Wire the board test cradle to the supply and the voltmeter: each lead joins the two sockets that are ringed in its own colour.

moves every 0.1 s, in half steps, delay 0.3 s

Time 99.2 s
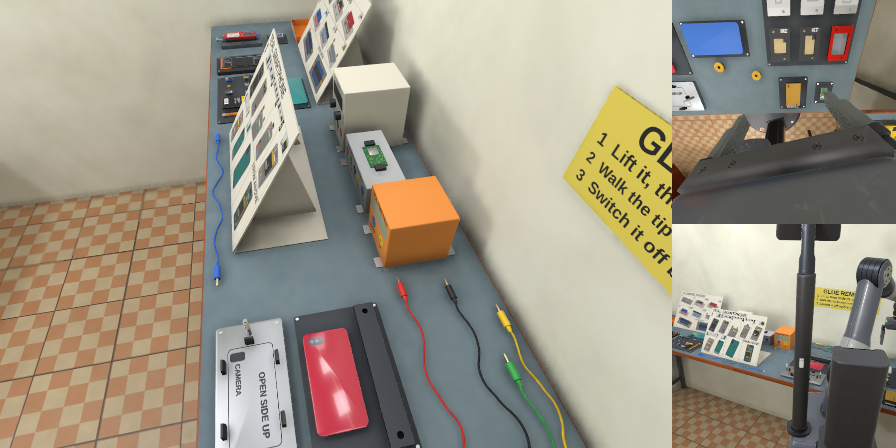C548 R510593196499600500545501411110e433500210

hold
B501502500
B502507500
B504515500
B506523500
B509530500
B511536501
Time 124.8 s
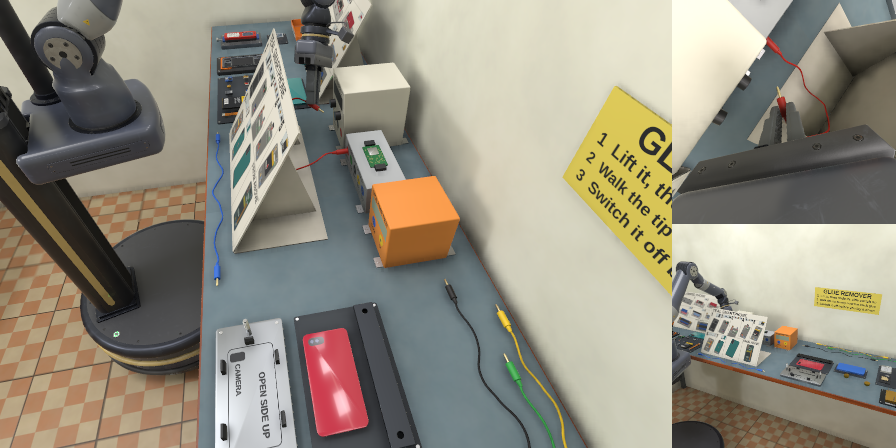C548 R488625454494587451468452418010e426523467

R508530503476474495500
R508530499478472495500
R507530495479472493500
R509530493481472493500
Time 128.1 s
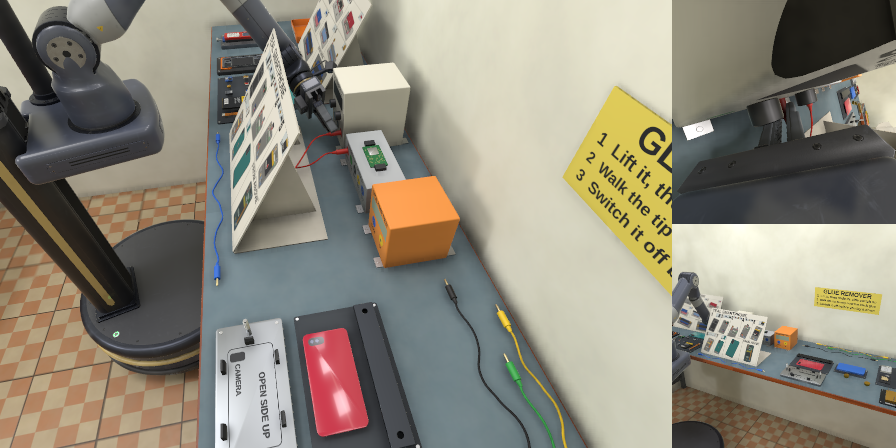C548 R501645453552549430510416447010e435540481

R496498497
hold
hold
hold
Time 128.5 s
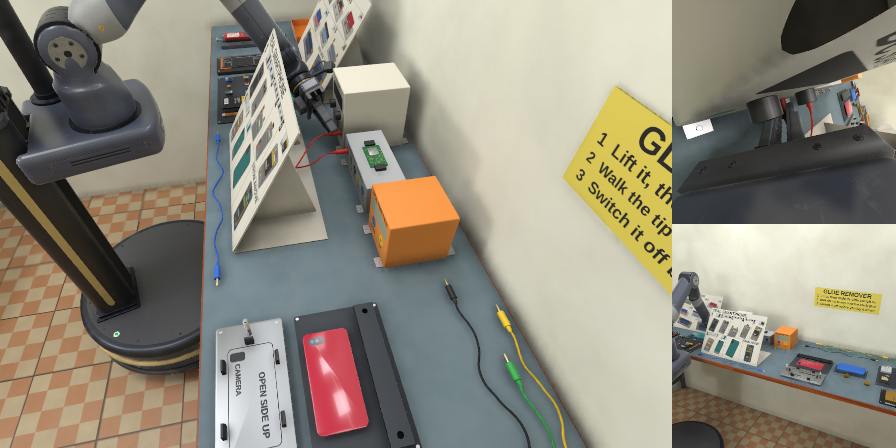C548 R501645453554549432509416447010e435540481

R498496500500500500514
hold
hold
R498500498
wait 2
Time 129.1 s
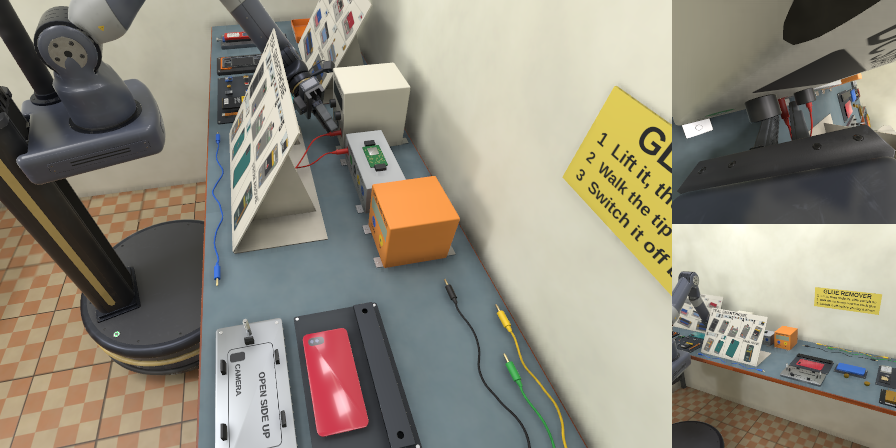C548 R501645453555549432510416447022e435539480

hold
R492496511504494501500
R486492526508488503500
R479488552509482507500
R472488573509478509500
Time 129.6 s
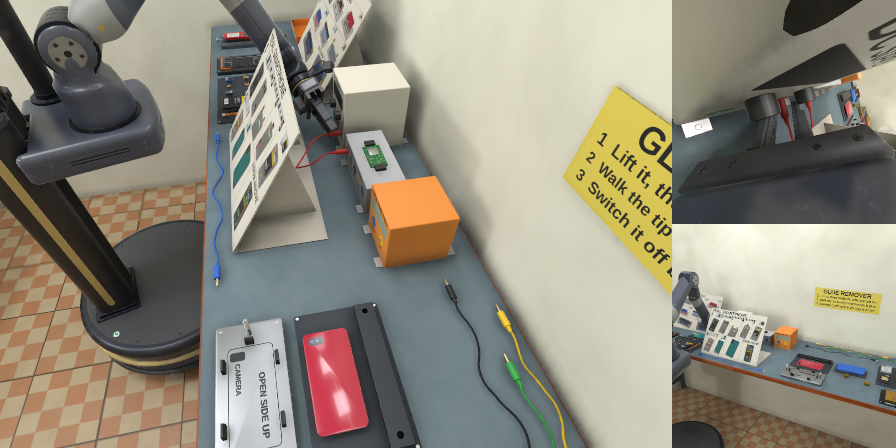C548 R501645453555549432510416447024e435539480

R464488590511476511500
R459486596510476513500
R452484593508476515500
R442484585506474517500
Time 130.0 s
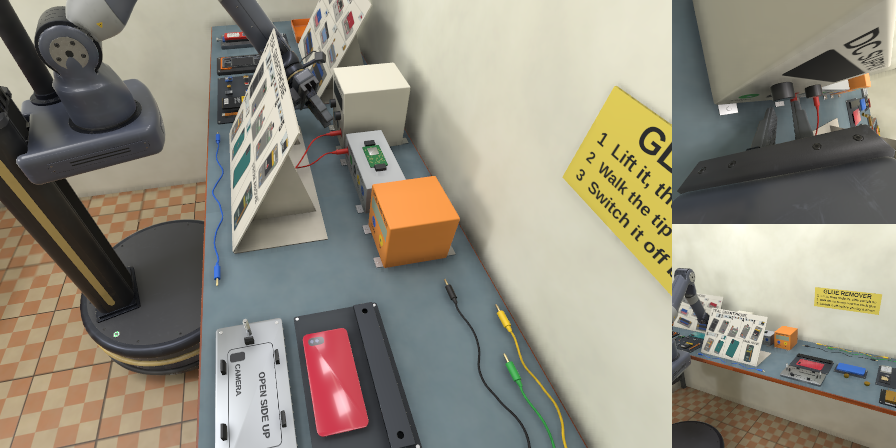C548 R497643464560555442520420444024e429533483

R430484570506474519500
R425486553505474523500
R421486530503474527500
R418488511503476527500
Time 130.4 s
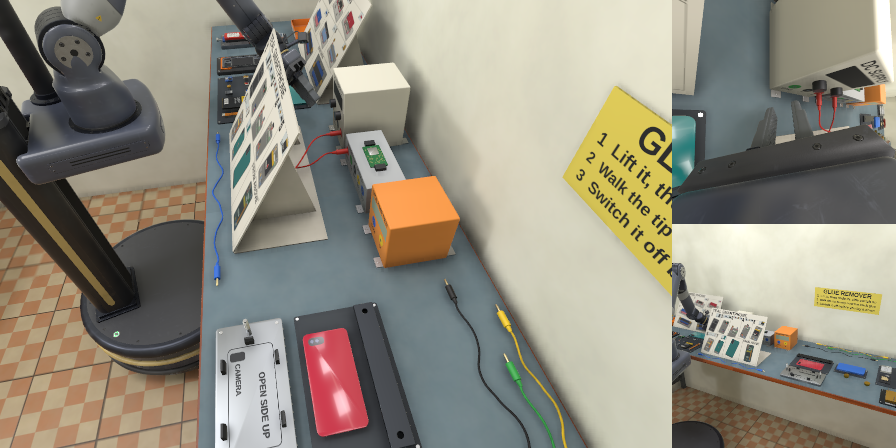C548 R486640484563565457539426445024e418525489

R418488495502476529500
R417490483502478529500
R419492473504478529500
R418494467504478531500
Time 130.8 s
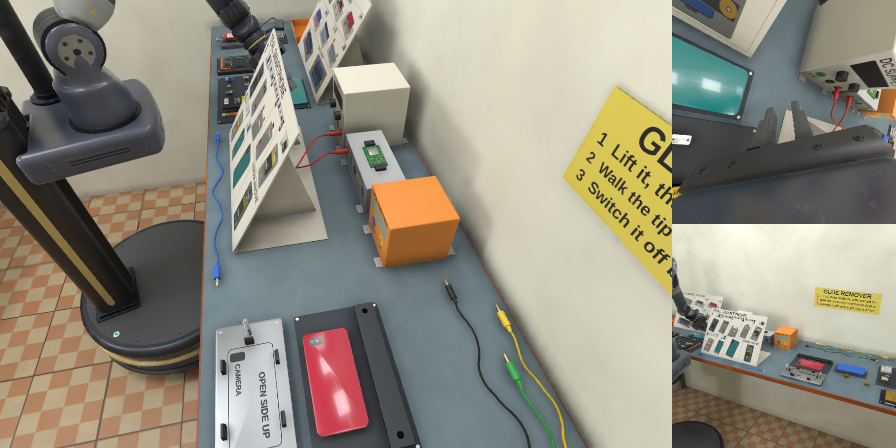C548 R470637492557577471561437453024e407515487

R420494461504478531500
R421496457504478529500
R425500454505478527500
R431504455507476527500
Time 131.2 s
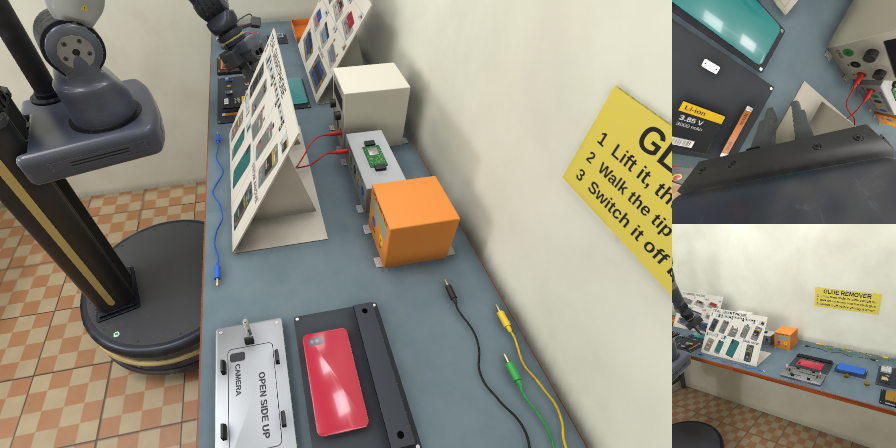C548 R452635487543588481580453464024e396507477

R440508452507474527500
R446514451507472523500
R454522450505470521500
R464528451506468519500
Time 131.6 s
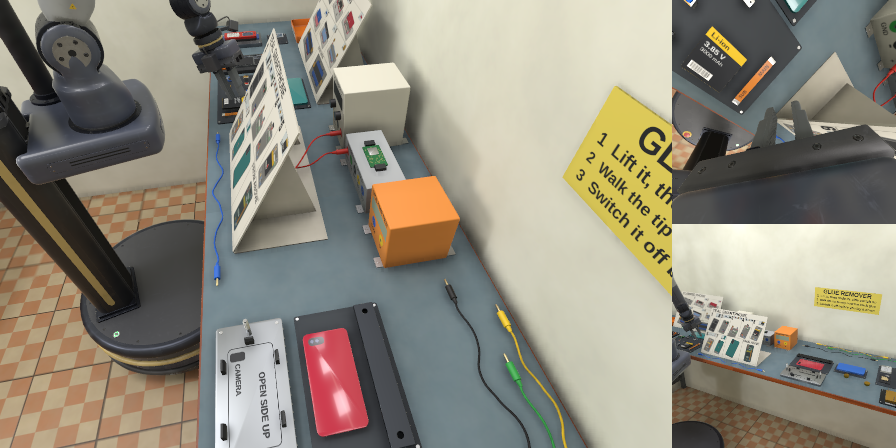C548 R436635478527596492593472477024e388502466

R476532454504468519500
R483532461500470516500
R491528473498476512500
R496522481497480510500
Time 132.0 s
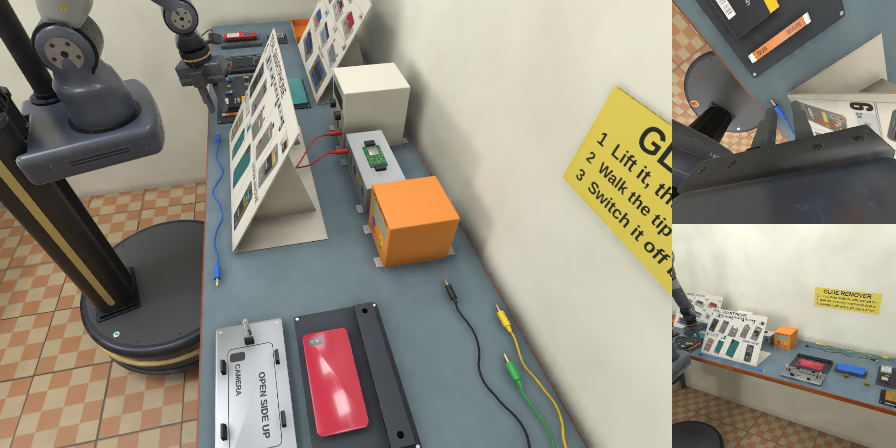C548 R426639467512599501599488497024e390501460

R499512490495486507500
R501506496495492505500
R500502500498496502500
R500500500
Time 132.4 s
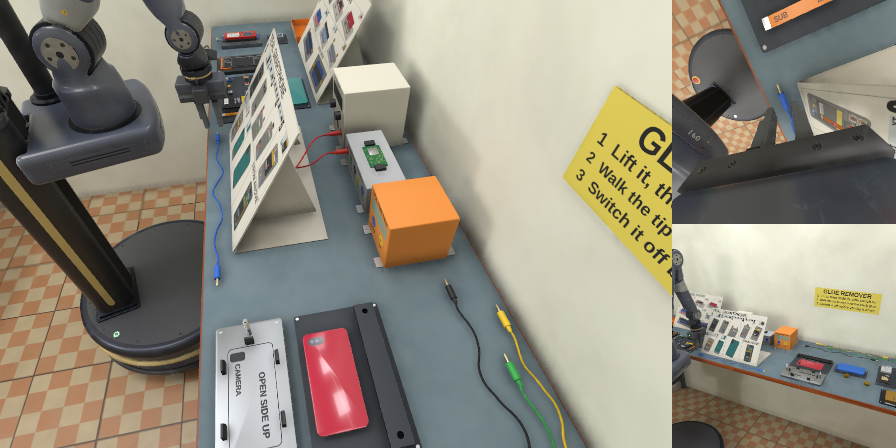C548 R423645461502600502599498515024e400505458

hold
hold
hold
R500510500500500500494
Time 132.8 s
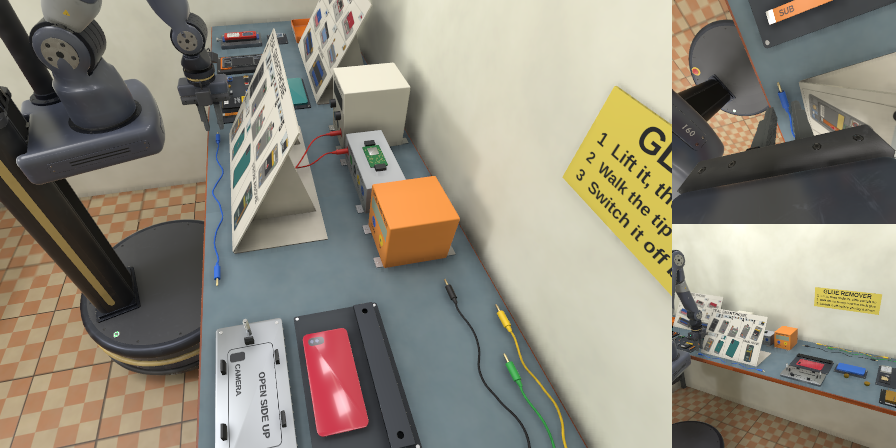C548 R424646461500600500598500519024e401506458

R500520502
R500530502
R500534502
R500530500502498500500
R500526500
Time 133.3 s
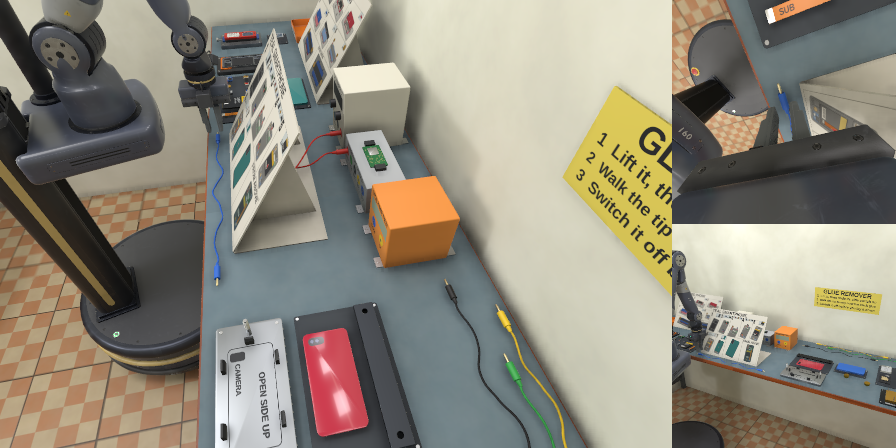C548 R424648461500600500598500519018e404507459

R498520500
R500512500
R500506500
hold
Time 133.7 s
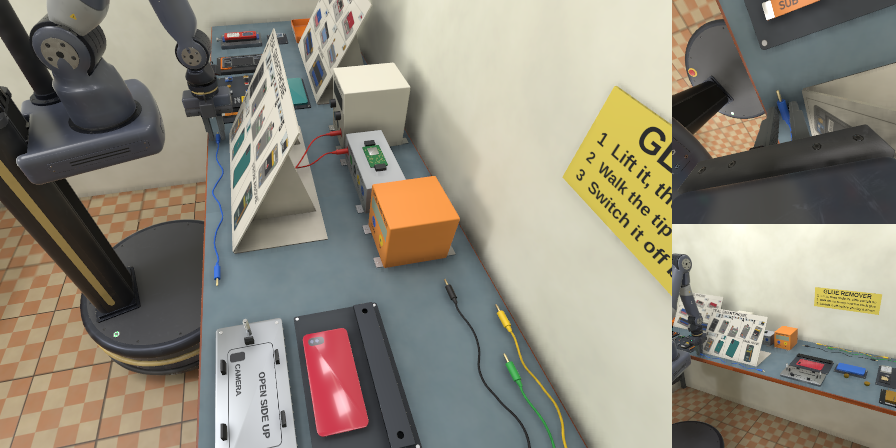C548 R424655461500600500598500520018e413512460

hold
R500506500500500500482
hold
hold
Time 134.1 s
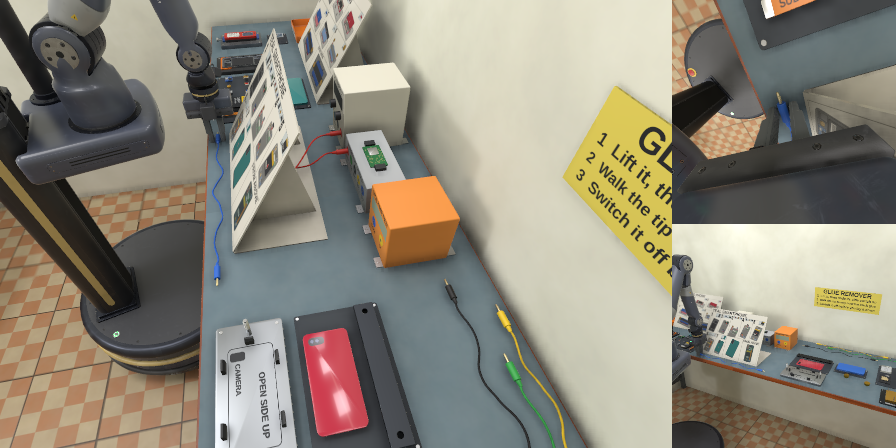C548 R423656461499600500598501520018e414513460

hold
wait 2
R500484498502508498500
R503460496503516496500
R505432491503522496500
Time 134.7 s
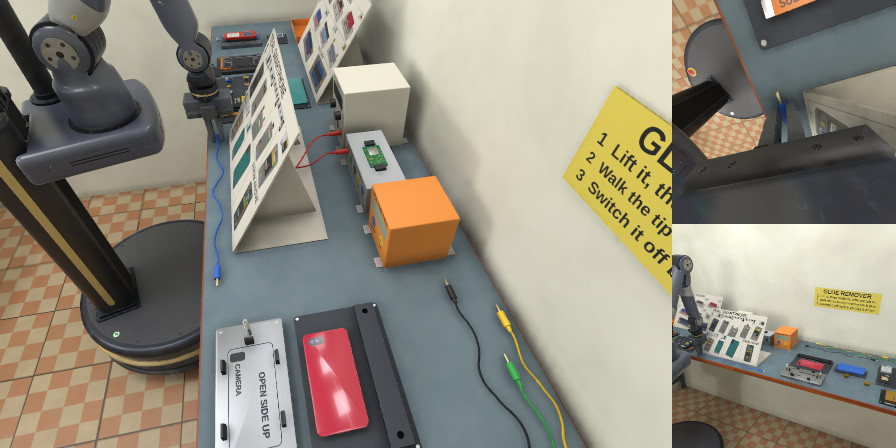C548 R424656461499600500598501520011e414513460

R510414485504526497500
R515402478505530495500
R520398472503532494500
R524398467503534494500
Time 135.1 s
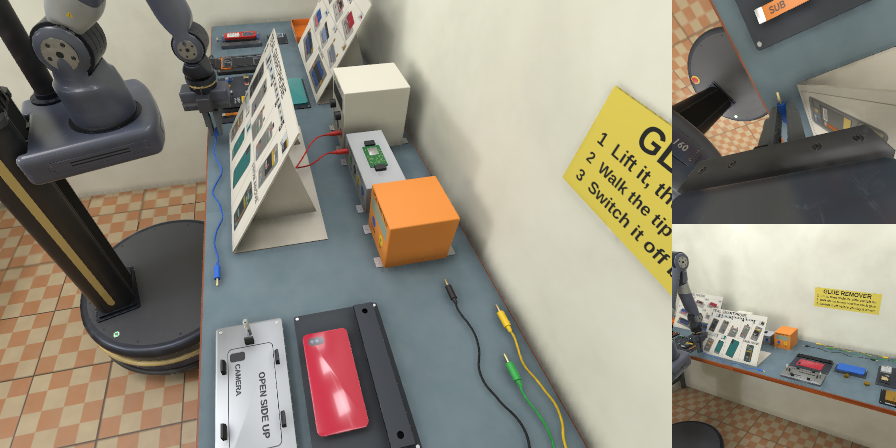C548 R424648460502600501599498510011e404507458

R527402465503534494500
R527412465503534492500
R524428469503532492500
R519450476501526494500
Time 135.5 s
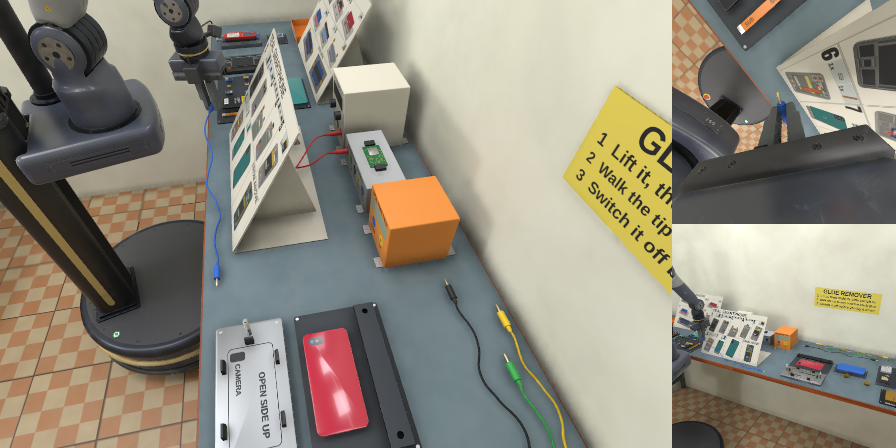C548 R429626455507600504599494486011e377498453

R516468484501518496500
R509484491500510498500
hold
hold
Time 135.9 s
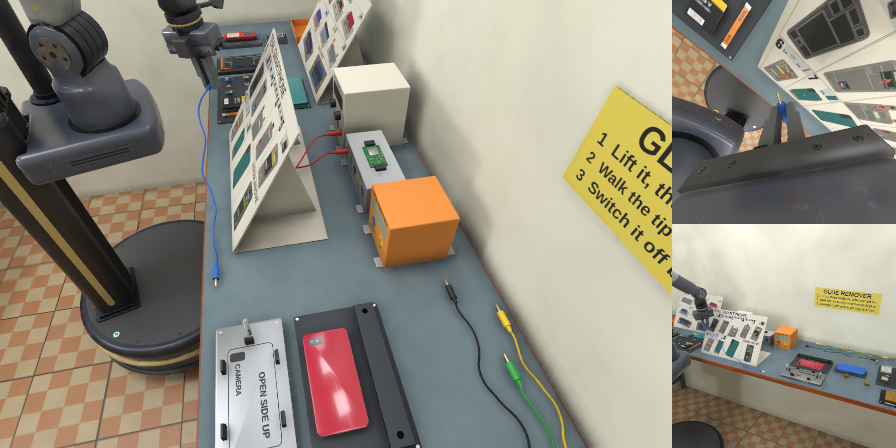C548 R434610449513599504593489464011e363497453

hold
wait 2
R502502500
hold
hold
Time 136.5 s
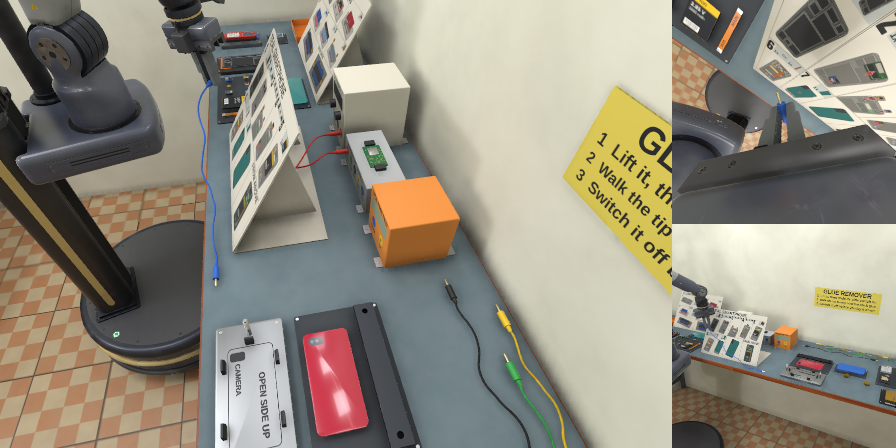C548 R435609448514599503591489460011e361497453

hold
hold
B499495500
B498487500
B496477500
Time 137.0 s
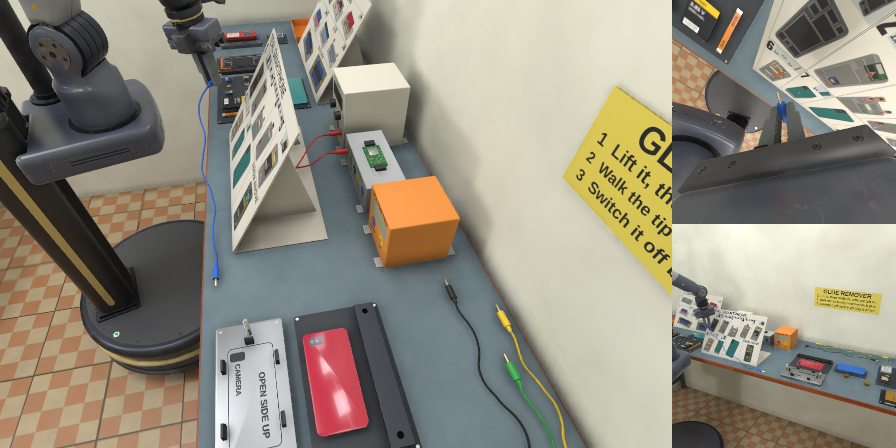C548 R435609448514599503591489460011e362497453

B494468500
B493460500
B492453500
B490447500
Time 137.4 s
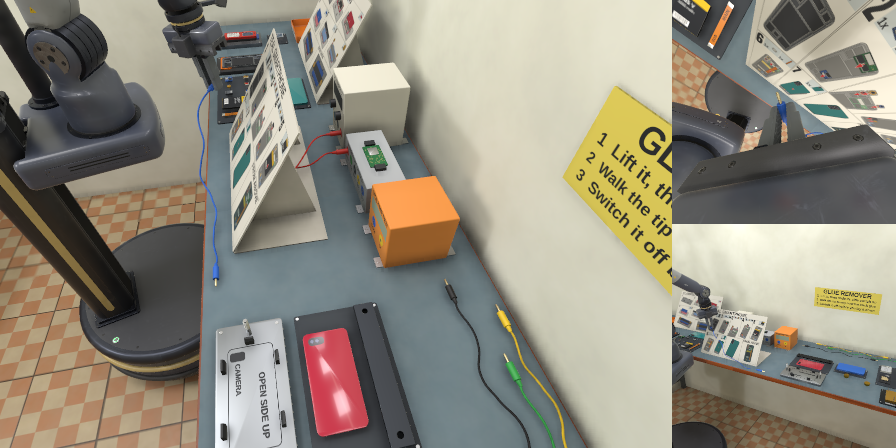C548 R437609441514599503591489460011e364497448

B489442500
B488438500
B488434500
B488432500
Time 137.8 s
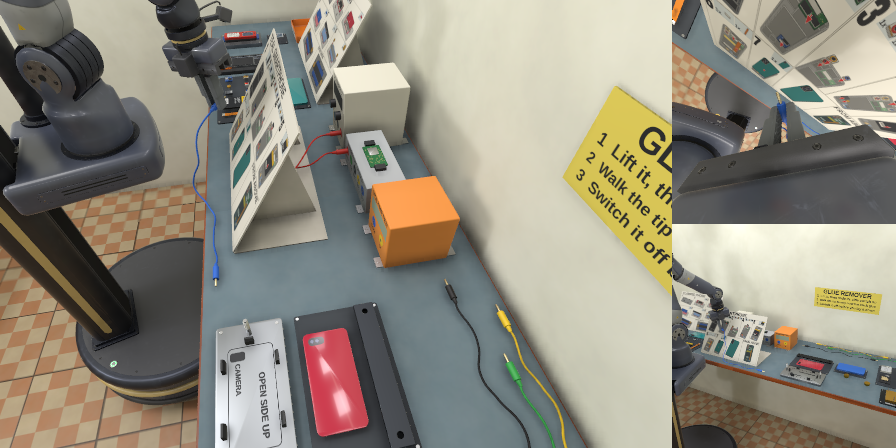C548 R443609420514599503591489460011e369497429

B488431500
B488433500
B488435500
B489438500
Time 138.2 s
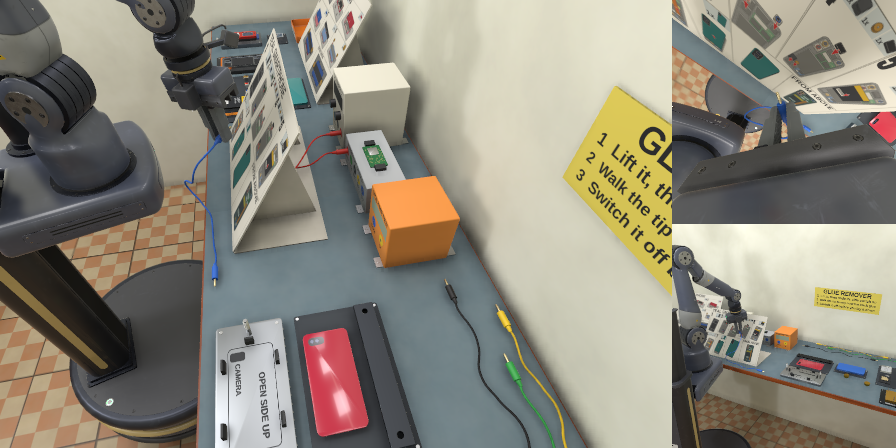C548 R451609392514599503591489460011e377497401

B490443500
B491449500
B491455500
B493463500
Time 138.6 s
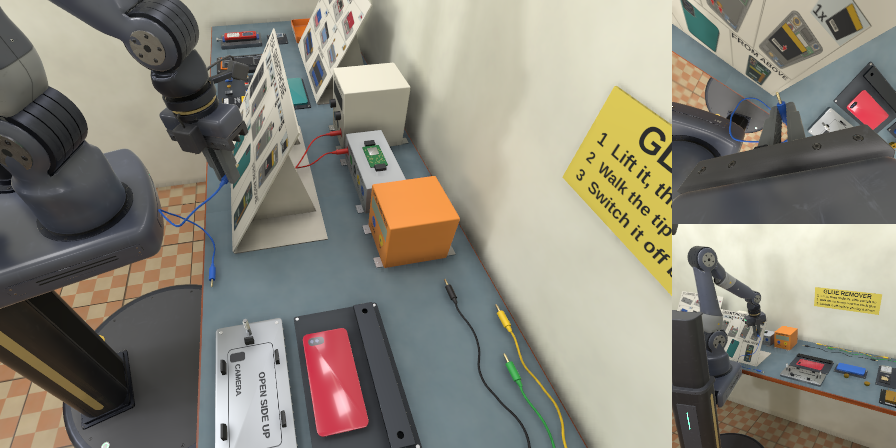C548 R459609365514599503591489460011e385497374

B495471500
B497481500
B498490500
hold
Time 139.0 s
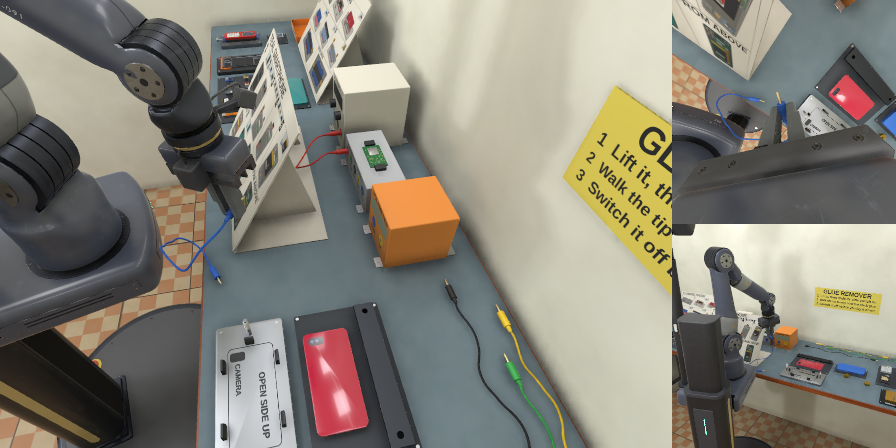C548 R465609347514599503591489460011e391497354

hold
hold
hold
hold
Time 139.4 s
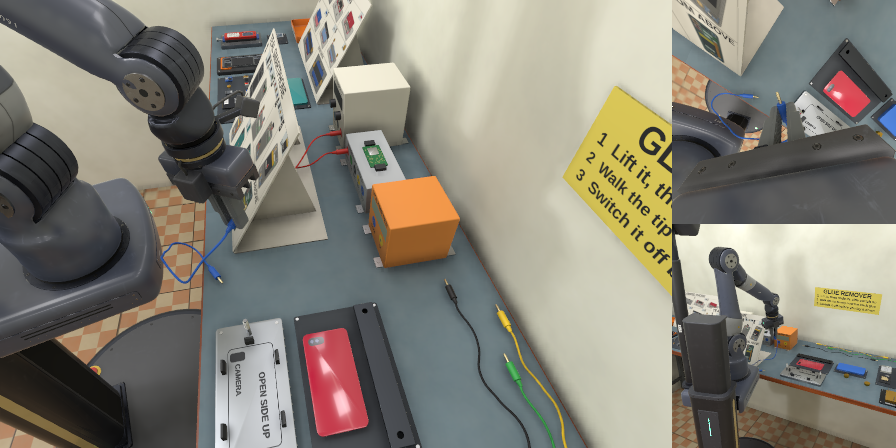C548 R466609343514599503591489460011e393497349

hold
hold
hold
hold
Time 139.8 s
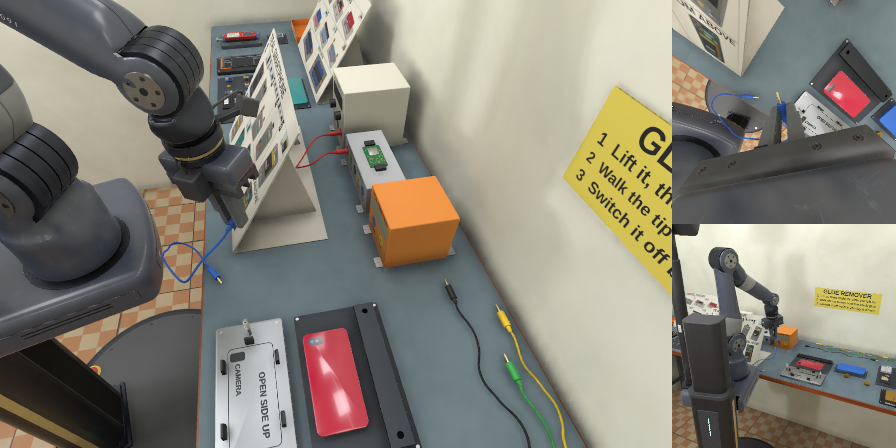C548 R466609343514599503591489460011e393497349

hold
hold
hold
hold
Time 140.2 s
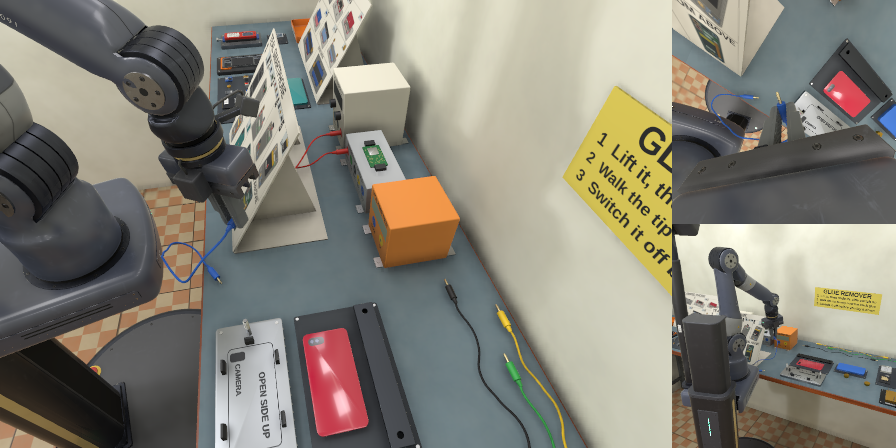C548 R466609343514599503591489460011e393497349

hold
hold
R512512504500508500500
R523526507500514502500
R535548513499518506500
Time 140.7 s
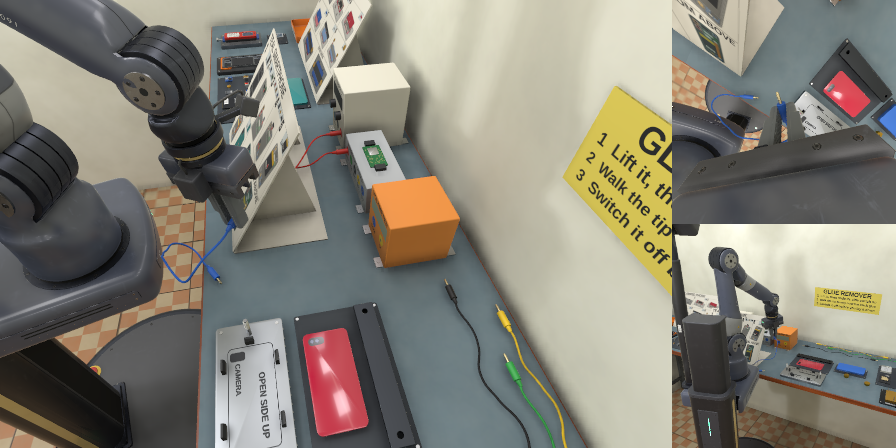C548 R466609343514599503591489460011e393497349

R540568517501520510500
R550578521500522516500
R556576521499524522500
R562566522499524526500
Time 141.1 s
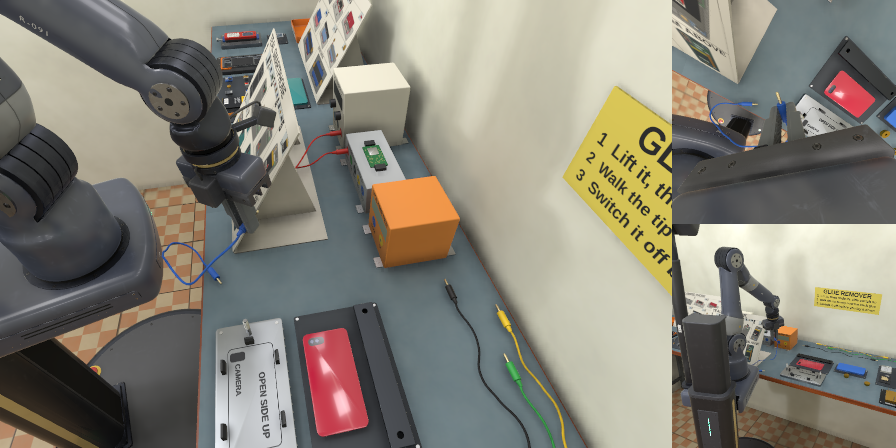C548 R470615345512599501587491452011e402497348

R564552522496522528500
R565536525494522528500
R565524529492522527500
R566512535491524525500
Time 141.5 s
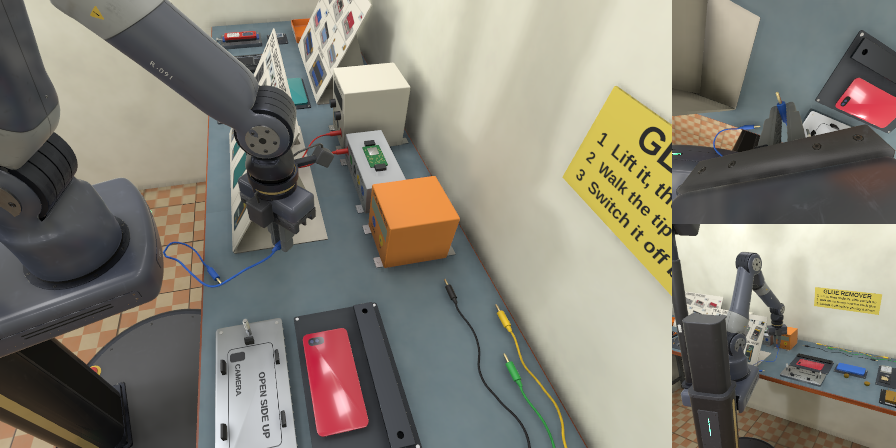C548 R482631350495600500578503437011e432505349

R564504547487526521500
R560500566485528510500
R550500583484528498500
R532506591484526486500
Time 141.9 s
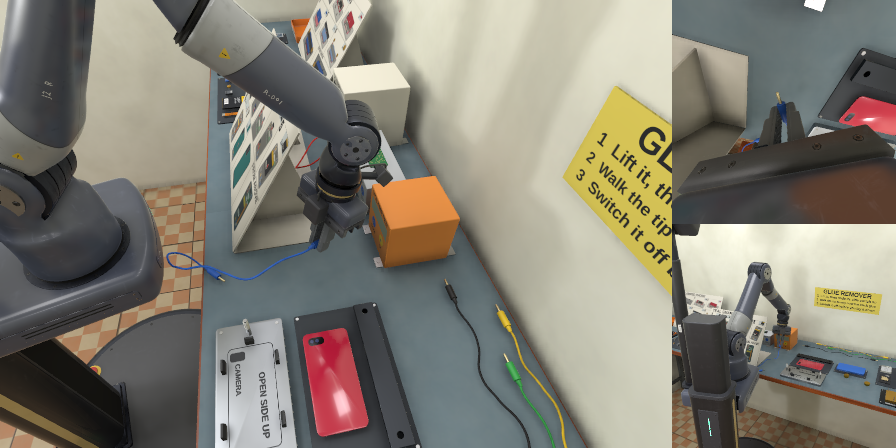C548 R496637356474597497564514425011e453519354

R517512589487524476500
R505516585490522470500
R496518578492520469500
R493522570494518469500
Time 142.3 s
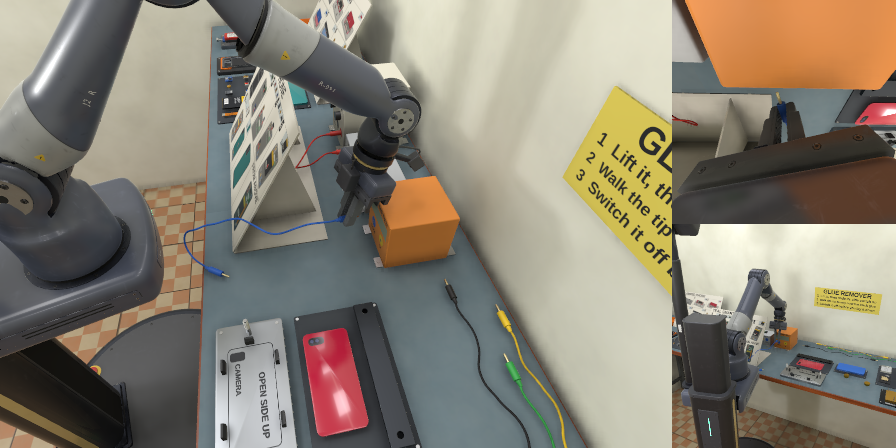C548 R507638373472596490547505412011e460527364

R491522557495516473500
R491520541497514479500
R492518529496514483500
R496514518497512490500
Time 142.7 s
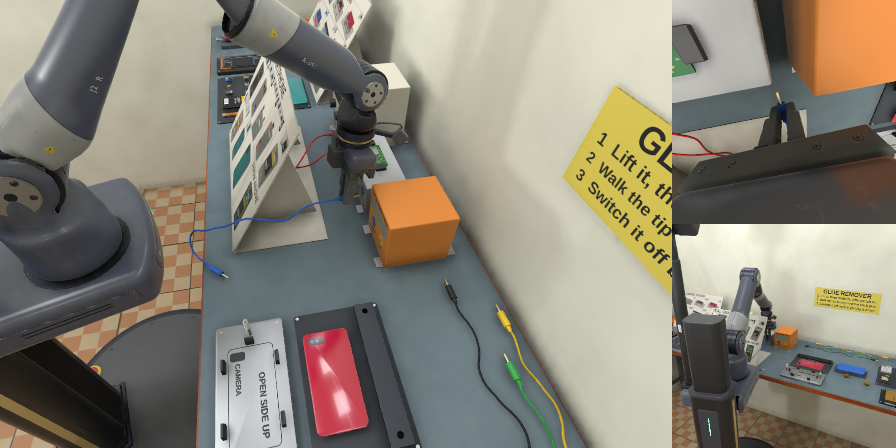C548 R507642390492599486532489406011e455526375

R497508508501508494500
R498502500
R498500498500502500500
hold
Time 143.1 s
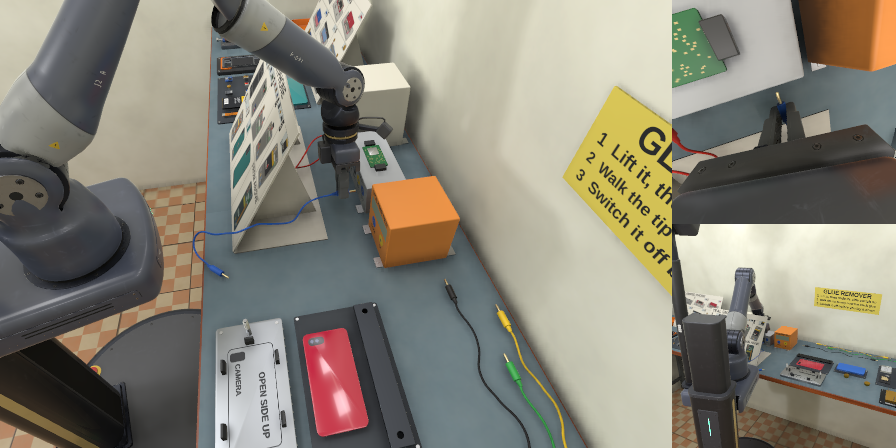C548 R506646398503598483521483404011e453526380

hold
hold
hold
hold
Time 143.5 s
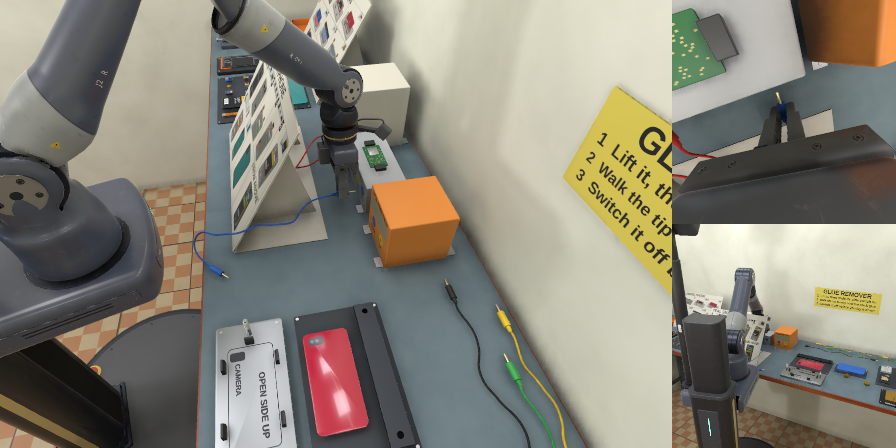C548 R506647398503598483519483403011e453527381

R498496498
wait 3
R504496499
R510494497
R520494499
R526496501
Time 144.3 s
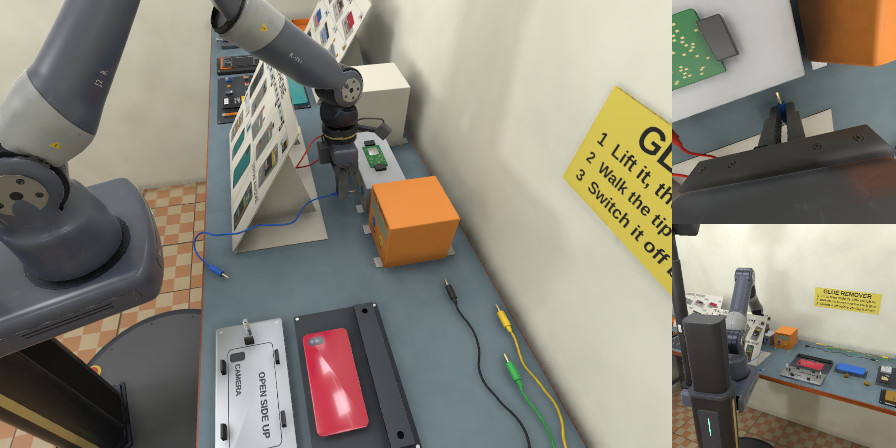C548 R506647398503598483519483403011e453526381

R530498504
R532498504
R532496504
R528496504
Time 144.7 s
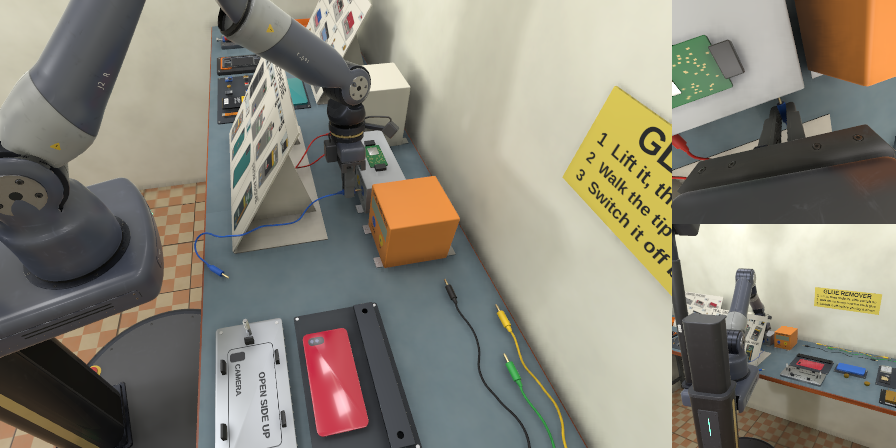C548 R509646398503598483519483403011e454528380

R524496503
hold
hold
R508496501
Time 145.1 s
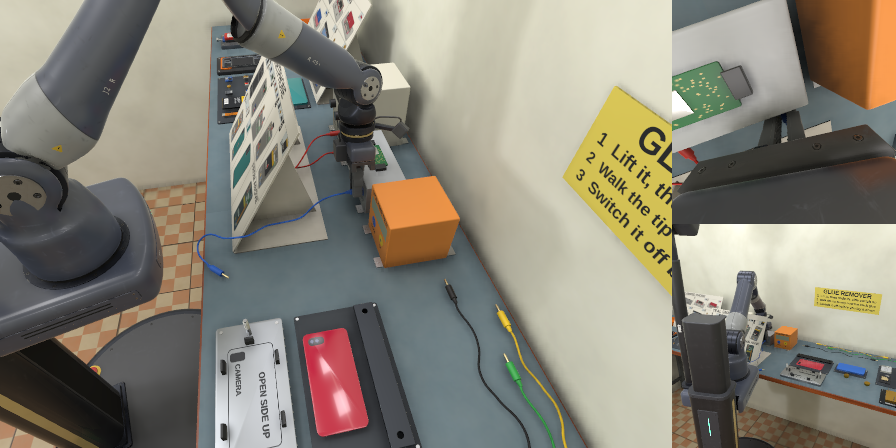C548 R513646399501598482519483403011e457531381

R496496497
R494496497
hold
hold
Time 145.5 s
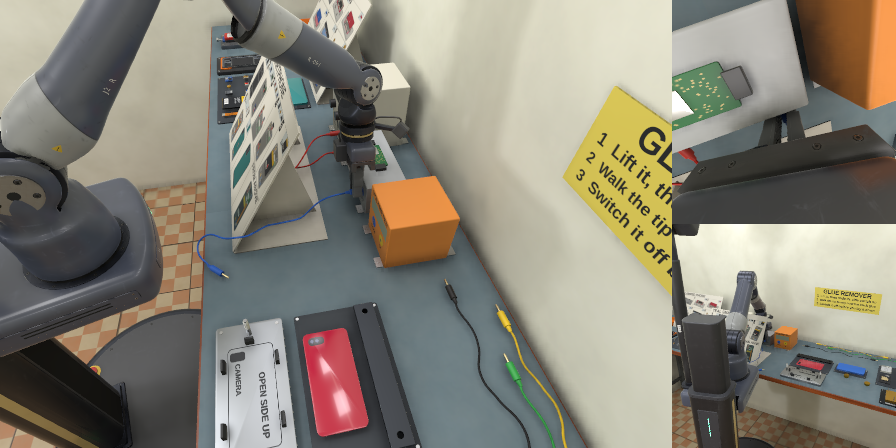C548 R513646399502598483519483403011e457531381

R496494497500500500513
hold
hold
hold
hold
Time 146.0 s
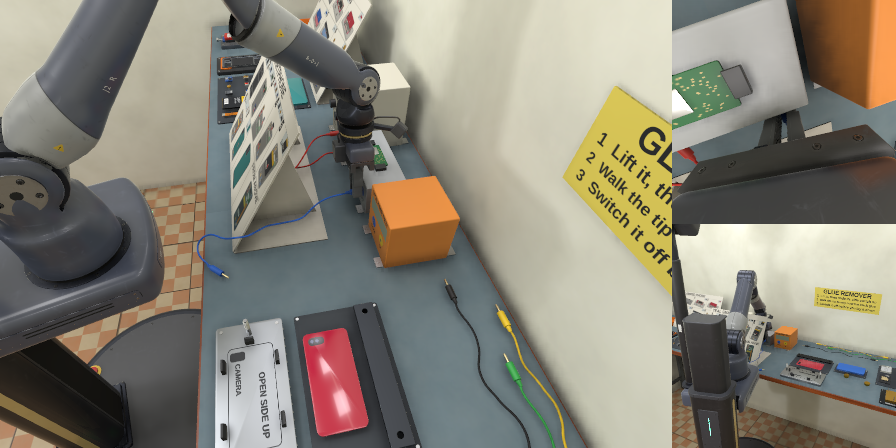C548 R513646399503599483519483403012e456530381

hold
R496490499500492500500
R494480501502484502500
R492466501501478506500
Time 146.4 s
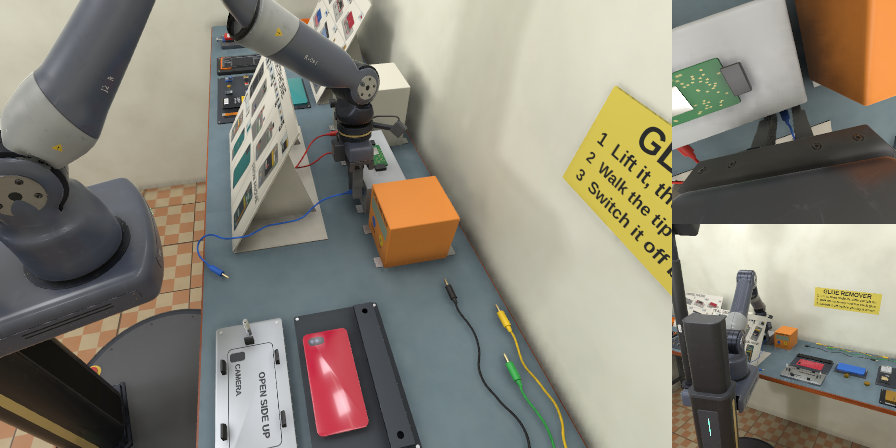C548 R513646398503599483519483403024e456529381

R494454497501474510500
R503442492500472514500
R514436486502470516500
R528438473502470516500
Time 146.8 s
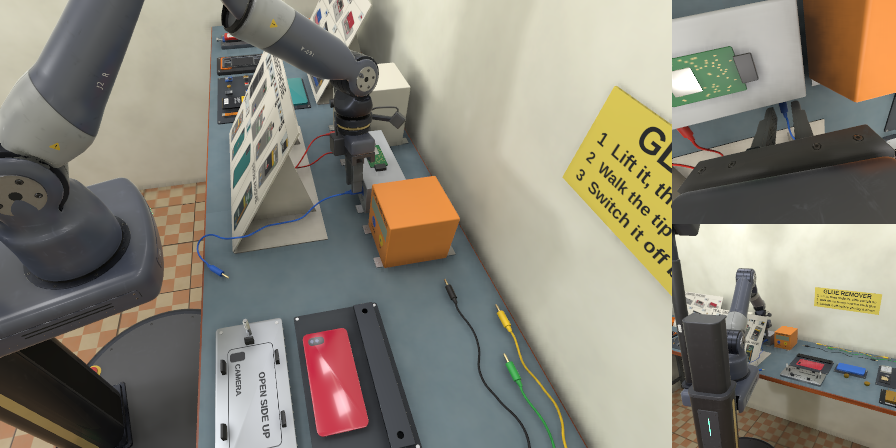C548 R512641399502599484532484407024e454527380

R539442461504468517500
R549450450506468515500
R554458441507466511500
R557470433507466507500
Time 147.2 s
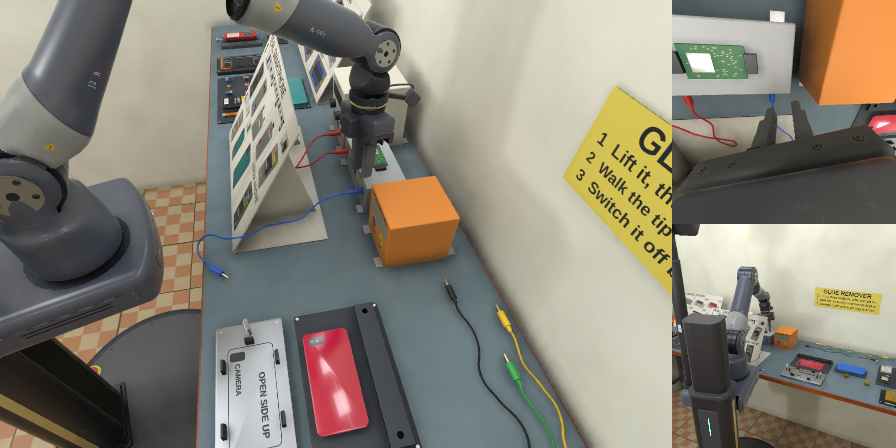C548 R516628395494599485553490416024e453524376

R558478427508466503500
R555488422508464501500
R550498424508464499500
R548508424508466497500
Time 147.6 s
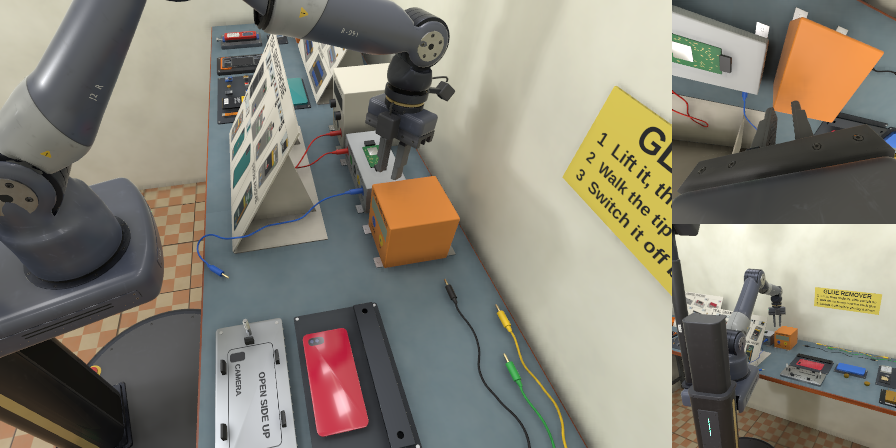C548 R529620382490599489573500432024e459527369

R546516423509466495500
R542524427507464495500
R537532432507464495500
R534540438507466495500
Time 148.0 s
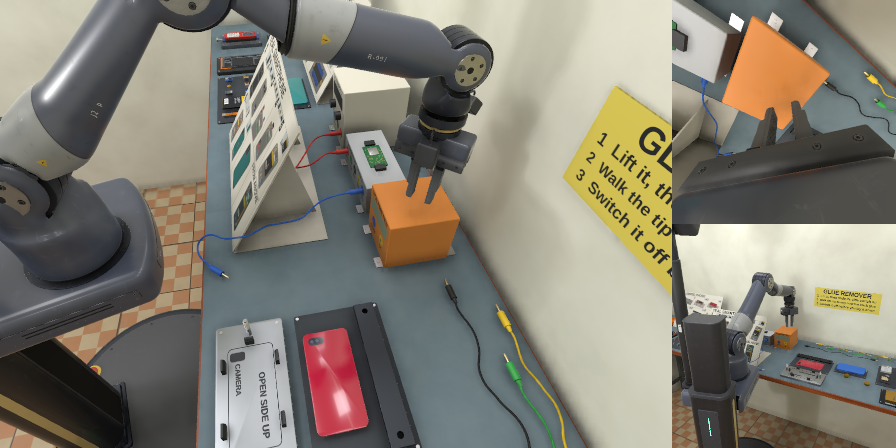C548 R540620366493600493588503453024e464532360

R532546442505466495500
R527554449505464495500
R524558459504464497500
R518554470503466496500
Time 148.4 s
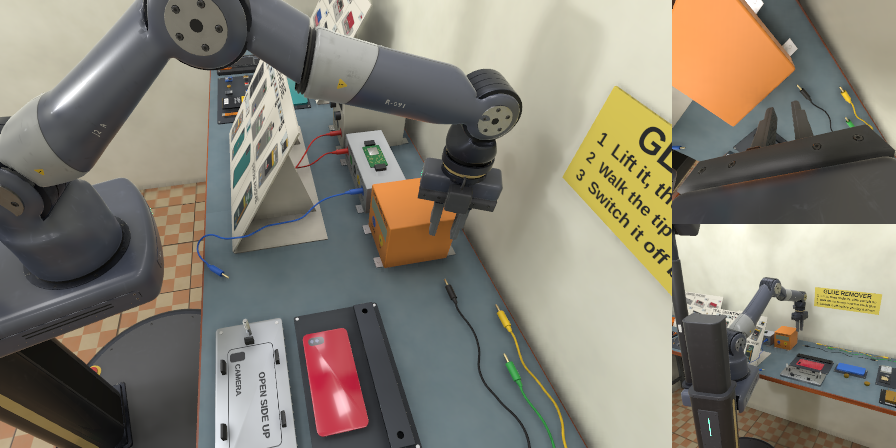C548 R548628352497600497597502478024e470538352

R515548480500470498500
R510536487500474498500
R505524495500478500500
R500512498500486500500
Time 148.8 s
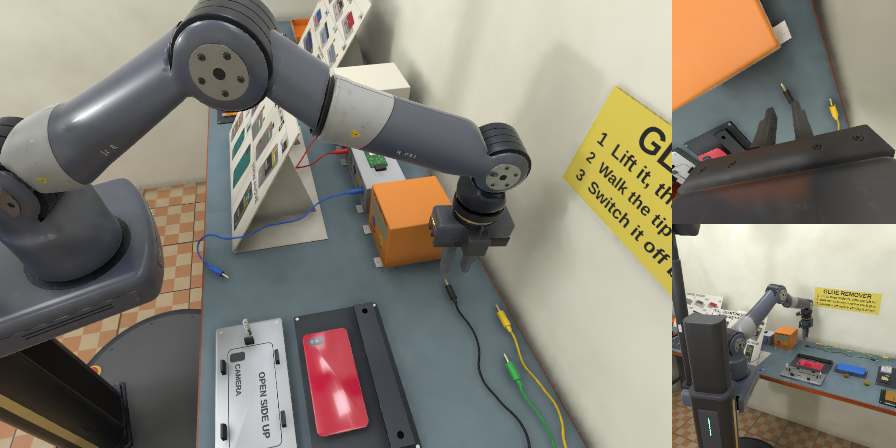C548 R553640344500600500600500504024e475547347

R498504500500492500500
R498500500
R498500500500498500500
hold
